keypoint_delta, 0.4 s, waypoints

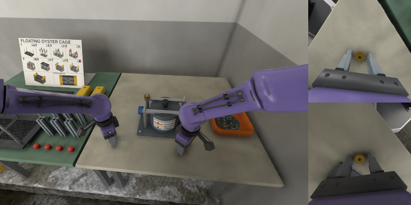R 129 538 304, 0 100 0, -68 1 -73, 46. L -191 538 345, 0 100 0, -50 0 87, 46. Base. Camera 556, 0 68 74, 100 0 0

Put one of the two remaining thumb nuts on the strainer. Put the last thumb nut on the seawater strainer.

R501502500468500468528500533 L500502500523499460477500541 B500500500
